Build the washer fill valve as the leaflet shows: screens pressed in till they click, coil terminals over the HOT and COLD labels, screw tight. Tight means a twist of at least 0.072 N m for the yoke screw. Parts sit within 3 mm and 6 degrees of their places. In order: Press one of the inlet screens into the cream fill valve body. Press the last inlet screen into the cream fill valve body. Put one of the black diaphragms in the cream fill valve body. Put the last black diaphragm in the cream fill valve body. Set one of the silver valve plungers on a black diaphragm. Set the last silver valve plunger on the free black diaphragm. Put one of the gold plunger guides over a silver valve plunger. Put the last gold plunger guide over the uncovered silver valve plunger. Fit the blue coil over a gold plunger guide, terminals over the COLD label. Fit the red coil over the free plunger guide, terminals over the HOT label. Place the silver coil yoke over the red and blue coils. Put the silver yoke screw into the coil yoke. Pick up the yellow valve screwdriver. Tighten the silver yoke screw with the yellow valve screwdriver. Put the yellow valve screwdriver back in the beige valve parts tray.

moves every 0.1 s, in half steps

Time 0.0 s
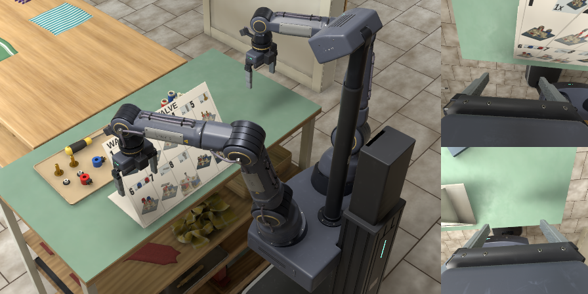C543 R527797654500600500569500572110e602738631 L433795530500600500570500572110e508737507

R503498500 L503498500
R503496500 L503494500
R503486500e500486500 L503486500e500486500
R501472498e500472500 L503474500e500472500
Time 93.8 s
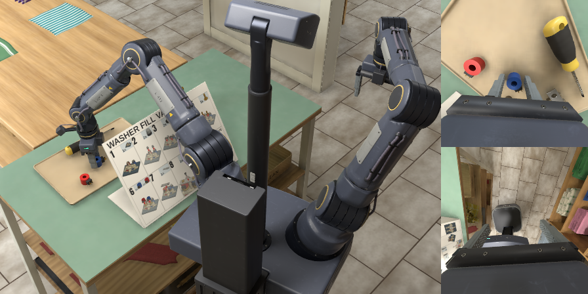C543 R606759573500600500586500449110e601699495 L383842600500600500499500600043e437729591

L501498498499502502460
L502498497500500500460
L501498496
hold
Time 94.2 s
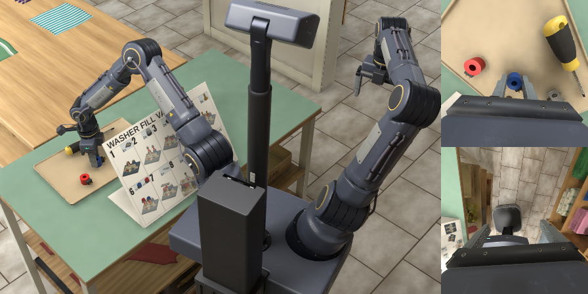C543 R606759573500600500586500449110e601699495 L383843600500600499499501600031e437728591

L500498497502500501469
hold
hold
L503486500
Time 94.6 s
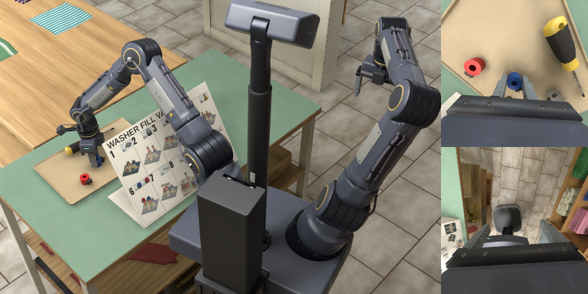C543 R606759573500600500586500449110e601699495 L383842600500600500499500600031e437728591

L506464502500502500500
L520452520500508500500
L543458546500516500500
L560468567500524500500
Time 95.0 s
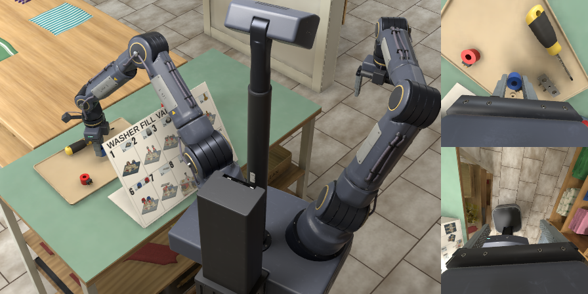C543 R606759573500600500586500449110e601699495 L389834607500600500508500600031e443723589

L567474574500528500500
L569476575501528498500
L569478575501526498500
L569476578500528500500
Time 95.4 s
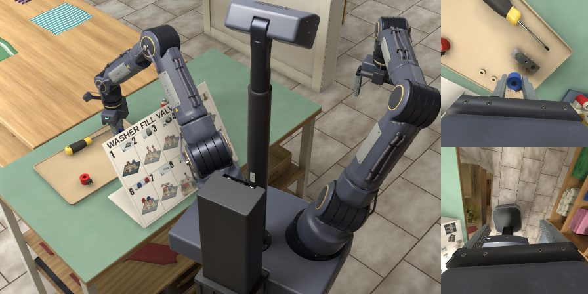C543 R606759573500600500586500449110e601699495 L404829624500600500528500596031e451718591

L569476578500528500500
L567478574500526500500
L570478576501528498500
L567478574500528500500
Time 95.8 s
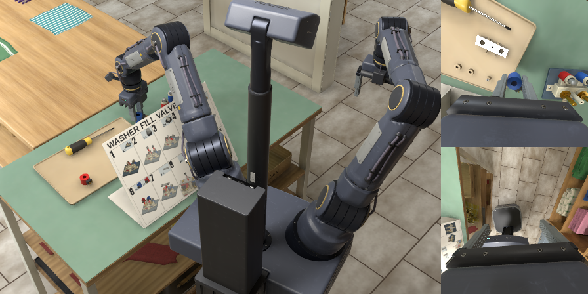C543 R606759573500600500586500449110e601699494 L419825641500600500548500588031e458718594

L568478577500528500500
L569478575500526500500
L570476576501528498500
L569478575501528498500
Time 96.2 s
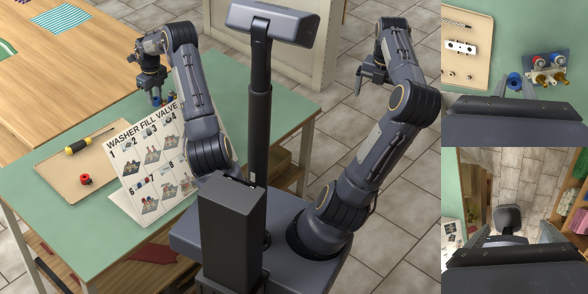C543 R606759573500600500586500449110e601699494 L433820658500600500565500576031e464720599

L568478577502528501500
L568478577502528501500
L570476576501528498500
L562486568501524498500
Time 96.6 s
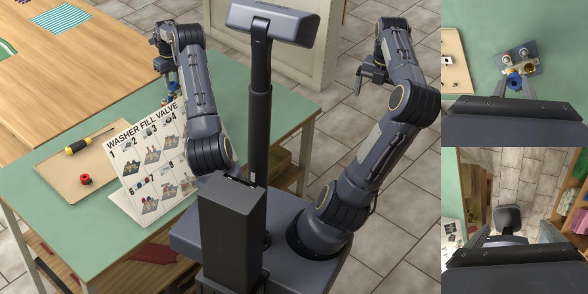C543 R606759573500600500586500449110e601699494 L448816675500600500579500561031e470725605

L551504555500520500500
L532518534500514500500
L513522512
L502516501
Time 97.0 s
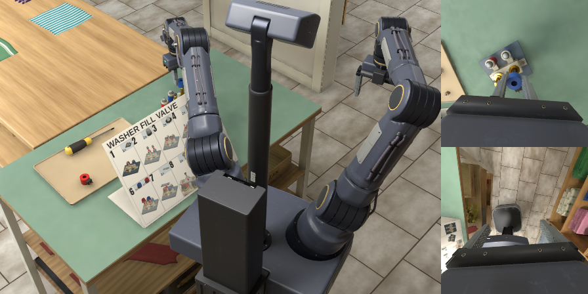C543 R606759573500600500586500449110e601699494 L454820681500600500584500554031e473732611

hold
hold
hold
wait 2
L499496494
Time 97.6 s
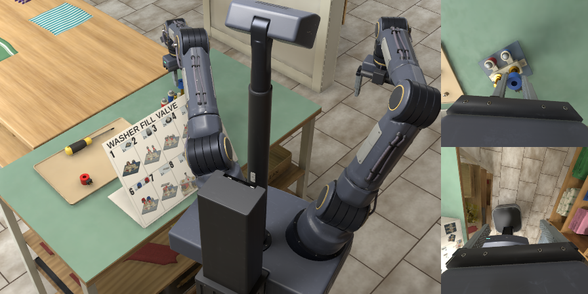C543 R606759573500600500586500449110e601699494 L454821682500600500584500554031e472733611

hold
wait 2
L501500498
L502502497502504501500
L502504497
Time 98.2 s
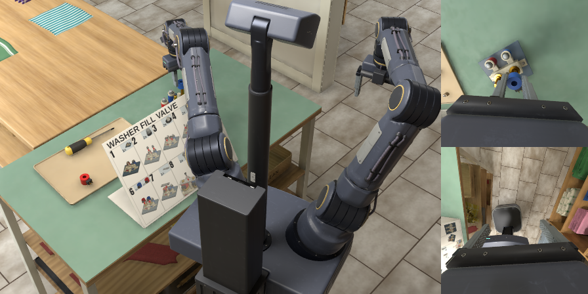C543 R606759573500600500586500449110e601699494 L454821681500600500585500553031e473732611

L501504496500502500500
L500506497
L501508498
L501508498
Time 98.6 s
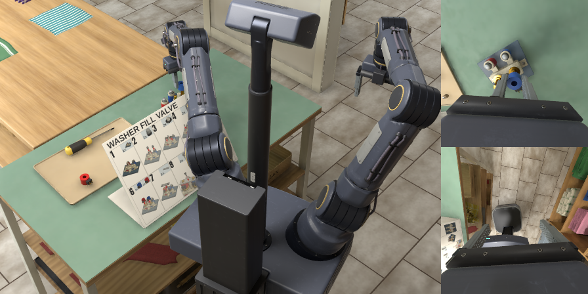C543 R606759573500600500586500449110e601699494 L454823681500600500585500553031e473733611

L500508497
L500508497
L501508496
L501508496
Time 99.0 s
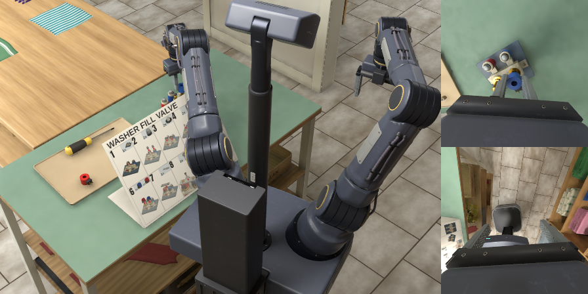C543 R606759573500600500586500449110e601699494 L454825681500600500585500553031e472734612

L501508498
L501508498
L501508498
L500508497
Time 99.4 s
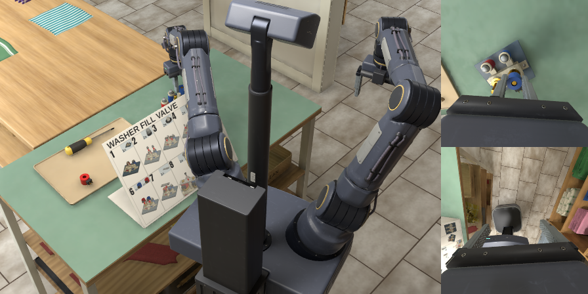C543 R606759573500600500586500449110e601699494 L454828681500600500585500553031e472735613

L500508497
L501506496
L501504496
L501502498
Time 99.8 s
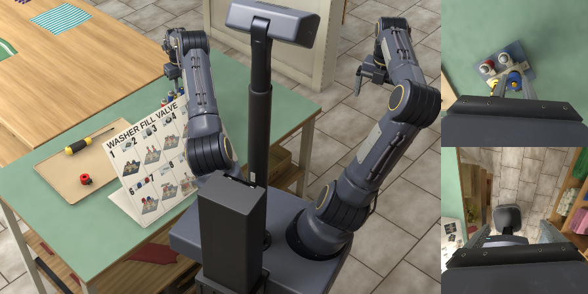C543 R606759573500600500586500449110e601699494 L454829681500600500585500553031e472736613

hold
hold
hold
L500498497500500500515
L500498497500500500511
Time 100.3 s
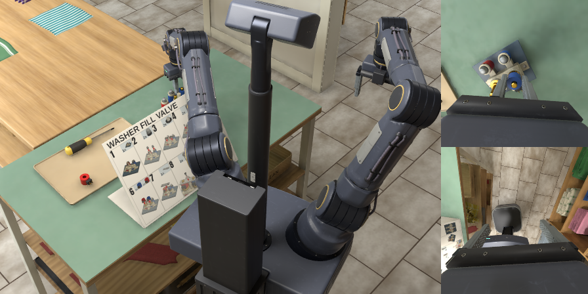C543 R606759573500600500586500449110e601699494 L454830681500600500585500553032e472736613

hold
hold
L501484496
L499460494
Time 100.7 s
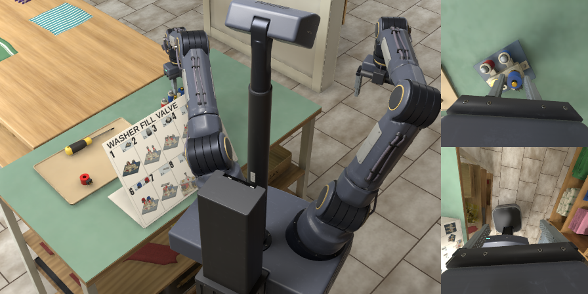C543 R606759573500600500586500449110e601699494 L454829681500600500585500553042e472736613

L487450478500494500500
L465456450500486500500
L446474428500480500500
L438492415500478500500
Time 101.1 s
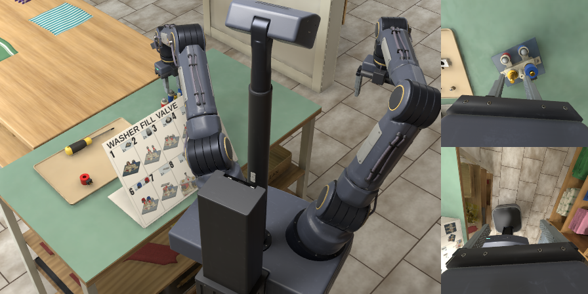C543 R606759573500600500586500449110e601699494 L445821670500600500579500562042e470726606

L433504409500476500500
L435508410500476500500
L433508409500474500500
L435506410500476500500
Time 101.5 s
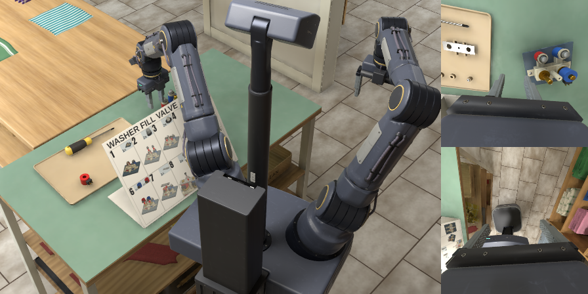C543 R606759573500600500586500449110e601699494 L431823651500600500566500575042e464718597

L433506409500476500500
L433508412500476500500
L433508409500474500500
L433508409500474500500
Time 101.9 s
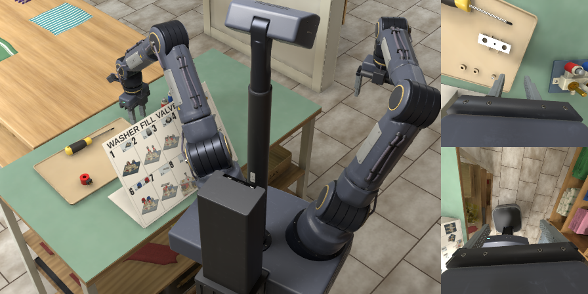C543 R606759573500600500586500449110e601699494 L416825632500600501551499586042e458714590

L431506408499474502500
L433506412499476502500
L435508410500476500500
L435508410500476500500
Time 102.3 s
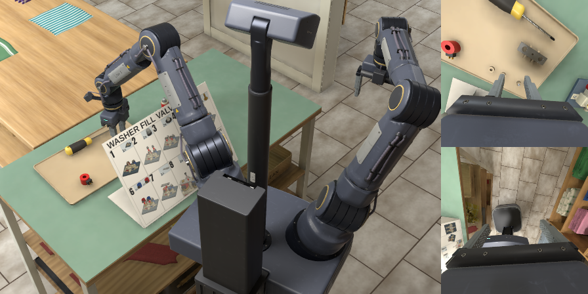C543 R606759573500600500586500449110e601699495 L402827613500600500534500594042e452714585

L433506409500476500500
L433508409500476500500
L433508409500474500500
L435508413500476500500
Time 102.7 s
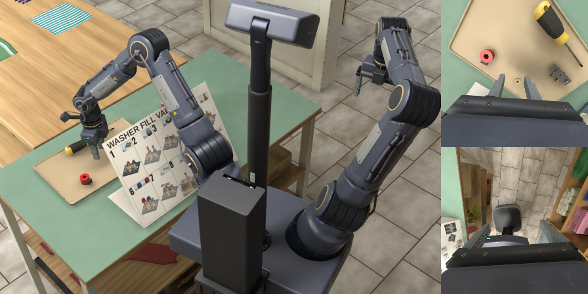C543 R606759573500600500586500449110e601699495 L387829594500600500516500599042e444716582

L437510414500476500500
L442516420499478502500
L458522442499484502500
L480526470
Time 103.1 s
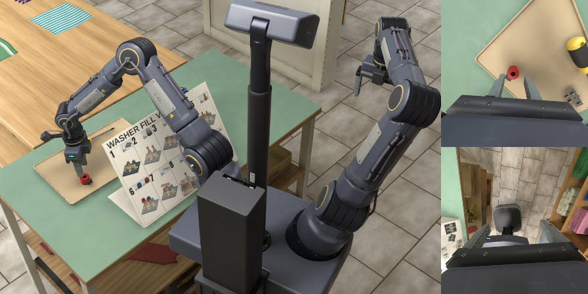C543 R606759573500600500586500449110e601699495 L376833579500600500502500600042e436722581

L494522488
hold
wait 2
L501498498
hold
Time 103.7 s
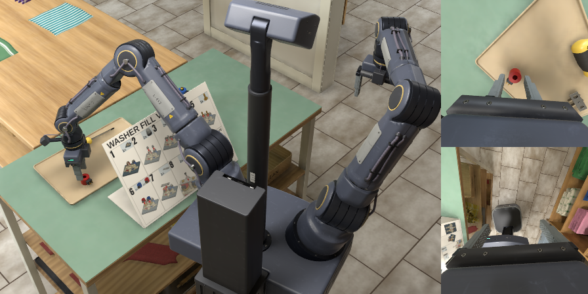C543 R606759573500600500586500449110e601699495 L376835579500600500502500600042e434724582

L503500500
hold
hold
hold
L501508498
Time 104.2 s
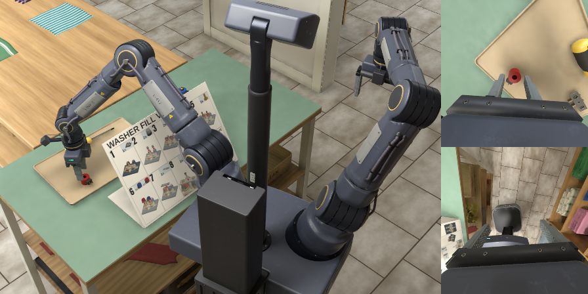C543 R606759573500600500586500449110e601699495 L376836579500600500502501600042e434724582

L500518500501504498500
L502524501
L501526498
L501520498502502501500
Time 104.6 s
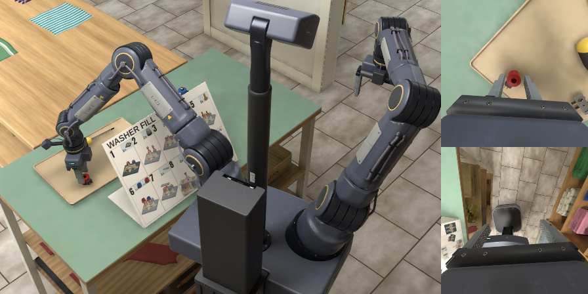C543 R606759573500600500586500449110e601699495 L376841579501600500504500600042e431727583

L501512498
hold
hold
hold
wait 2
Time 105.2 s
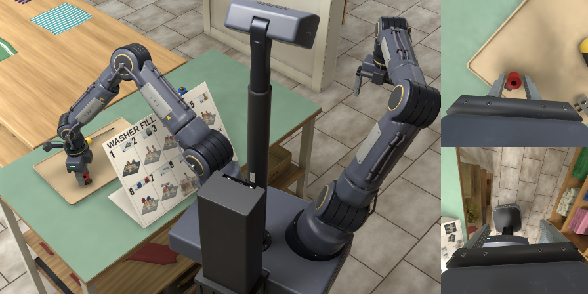C543 R606759573500600500586500449110e601699495 L376842579500600500505500600042e431728583

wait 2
L501498498500500500460
L501498498500500500460
L501500498500500500460
L500500497500500500467
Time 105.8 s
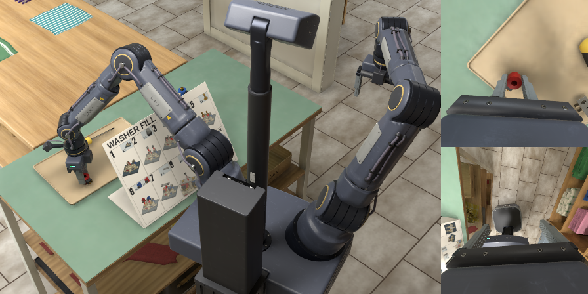C543 R606759573500600500586500449110e601699495 L376842580500600500505500600031e431728583

hold
hold
L503488500
L506464505
L522452524500498500500
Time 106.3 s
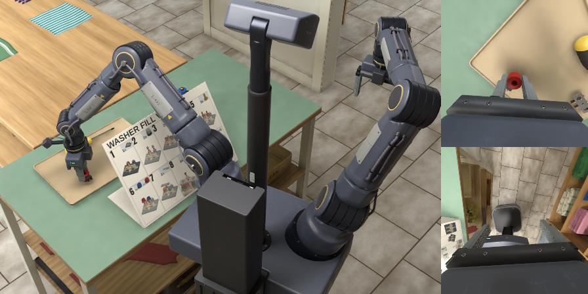C543 R605759573500600500586500449110e601699495 L377838581500600500505500600031e433726582

L545456553500496500500
L561466572500494500500
L568476580500494500500
L569478582500496500500
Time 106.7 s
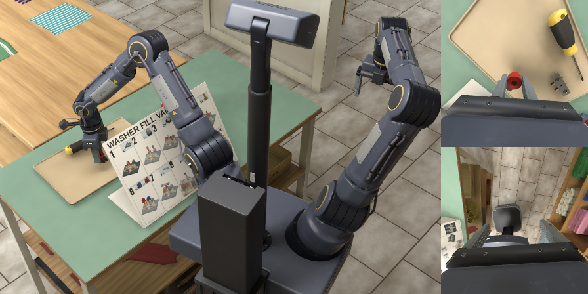C543 R606759573500600500586500449110e601699495 L390831597500600500501500600031e443718584

L569478582500496500500e553482519
L570478584500494500500e550484519
L568478580500494500500
L565478580501494498500
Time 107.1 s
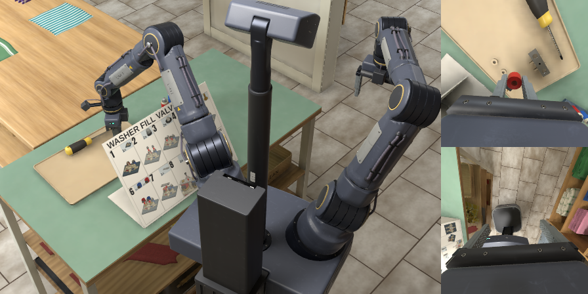C543 R606759573500600500586500449110e601699495 L405827615499600500497500600031e454714588

L567478581501494498500
L568478580500496500500
L568478580500496500500
L570478581500494500500
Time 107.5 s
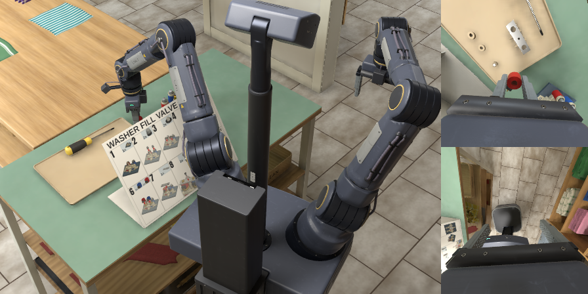C543 R606759573500600500586500449110e601699495 L420823633500600500493500600031e463713591

L570478584501494498500
L567478581501496498500
L567478581500496500500
L570478584500494500500
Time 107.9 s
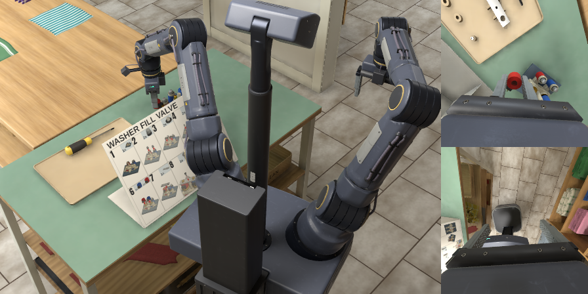C543 R606759573500600500586500449110e601699494 L434818651500600499489501599031e471716597

L570478581
L563486573503496500500
L551502559503496500500
L536514542500496500500
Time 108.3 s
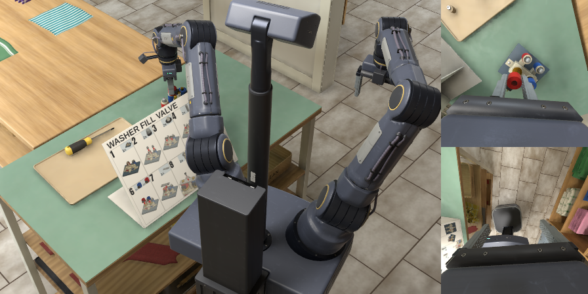C543 R606759573500600500586500449110e601699494 L447817666500600500486500599031e477721603

L514522518500498500500
L502518501
hold
hold
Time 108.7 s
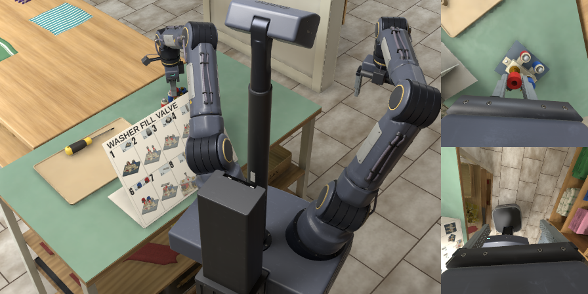C543 R606759573500600500586500449110e601699494 L448820668500600500485500599031e478724606

L501498498
hold
hold
L500500497
L500504497
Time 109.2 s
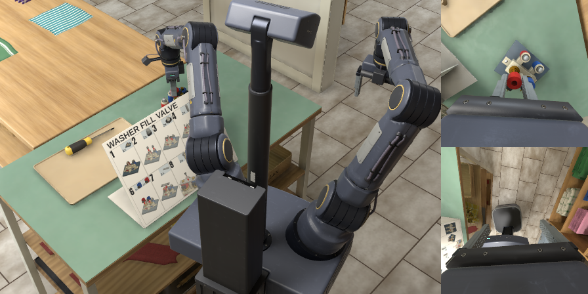C543 R606759573500600500586500449110e601699494 L448821668500600500485500599031e478724606

L501506496500498500500
L502506497
L501508498
L501510498
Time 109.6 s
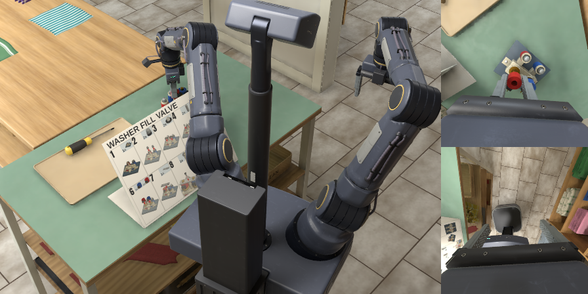C543 R606759573500600500586500449110e601699494 L448823668500600500484500599031e478725607

L500508497
L500508497
L500508497
L502510497
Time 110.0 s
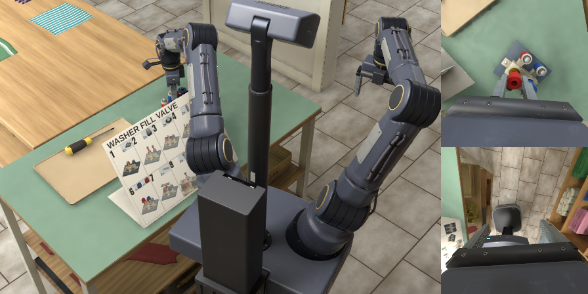C543 R606759573500600500586500449110e601699494 L448825668500600500484500599031e478726608

L501508496
L500508497
L500508497
L501508498
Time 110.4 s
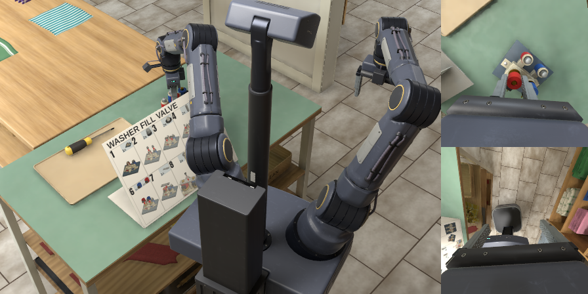C543 R606759573500600500586500449110e601699494 L448828668500600500484500599031e478727608

L501508498
L500506497
L500504497
L500502497
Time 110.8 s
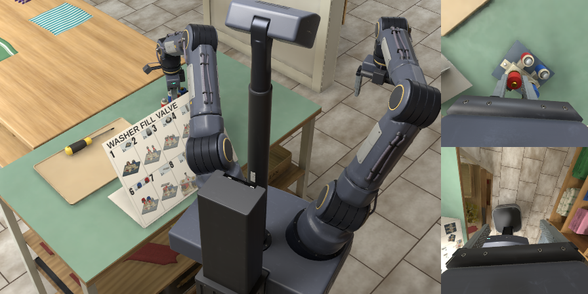C543 R606759573500600500586500449110e601699494 L448830668500600500484500599031e478728609

L501500498
hold
hold
L500498497500500500514
L500498497500500500511
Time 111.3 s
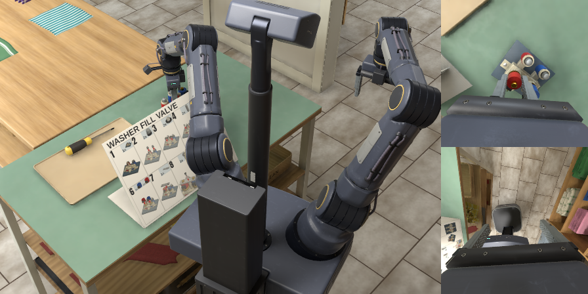C543 R606759573500600500586500449110e601699494 L448830668500600499484500599031e478729609

hold
hold
L500494497
L500476497
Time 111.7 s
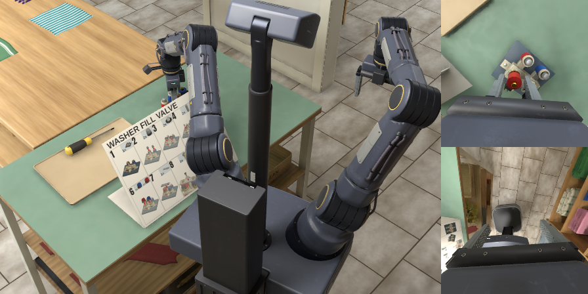C543 R606759573500600500586500449110e601699494 L448829668500600499484501599042e478729609

L493458492500498500500
L467464474502488501500
L439484451501480498500
L423500439501474498500
